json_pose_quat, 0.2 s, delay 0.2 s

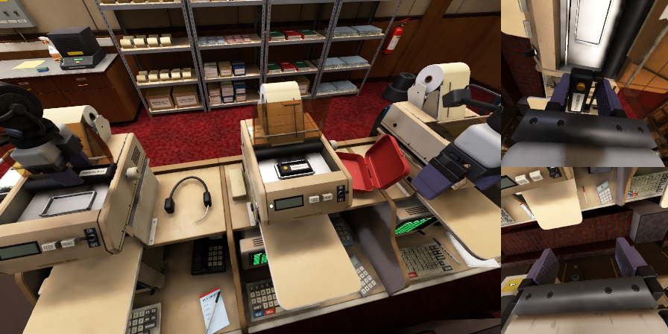R 351 -380 404, 0 0 -100, 0 -100 0, 94. L 587 337 317, 0 0 -100, 100 0 0, 45. Base. Camera 237 -14 649, 65 -13 -75, -19 -98 0
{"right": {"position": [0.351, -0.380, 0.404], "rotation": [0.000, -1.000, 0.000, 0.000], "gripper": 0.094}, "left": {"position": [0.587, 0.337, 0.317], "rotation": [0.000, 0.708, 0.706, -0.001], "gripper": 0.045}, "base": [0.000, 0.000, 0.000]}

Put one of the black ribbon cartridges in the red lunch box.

{"left": {"position": [0.588, 0.336, 0.317], "gripper": 0.039}, "base": [0.000, -0.101, 0.002]}
